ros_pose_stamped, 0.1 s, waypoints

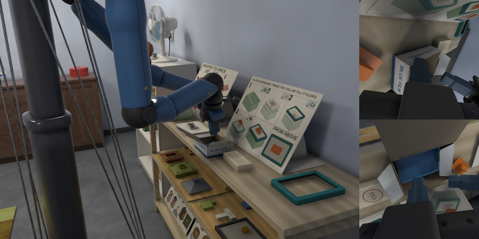R 455 -102 98, 25 28 -93, 22 92 34, 0. L 538 -21 65, -20 -77 -61, -15 -59 79, 0. Base. Camera -301 -987 520, 53 79 -30, 82 -57 -4
right_pose: {position: {x: 0.4547, y: -0.1024, z: 0.0980}, orientation: {x: 0.129, y: 0.973, z: 0.159, w: 0.109}}
right_gripper: {position: 0.0000}
left_pose: {position: {x: 0.5383, y: -0.0205, z: 0.0653}, orientation: {x: 0.891, y: -0.112, z: -0.055, w: 0.438}}
left_gripper: {position: 0.0000}
base: {forward: 0.0000, left: 0.0000, turn_left: 0.000}

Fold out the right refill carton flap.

right_pose: {position: {x: 0.4677, y: -0.0612, z: 0.0842}, orientation: {x: 0.130, y: 0.972, z: 0.165, w: 0.109}}
right_gripper: {position: 0.0011}
left_pose: {position: {x: 0.5378, y: -0.0199, z: 0.0606}, orientation: {x: 0.891, y: -0.111, z: -0.054, w: 0.437}}
left_gripper: {position: 0.0003}
